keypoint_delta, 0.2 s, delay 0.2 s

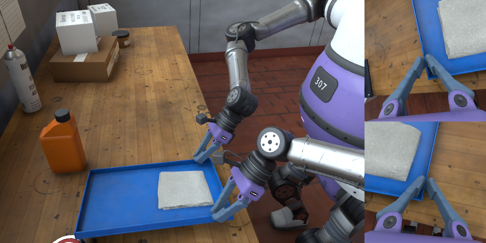R 52 620 645, -55 80 -24, -14 19 97, 3. L 85 577 415, -55 80 -23, -14 19 97, 3. Camera 645, 0 60 80, 100 0 0

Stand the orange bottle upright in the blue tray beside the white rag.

R442501492500499503501497495 L443498491500499495499501504
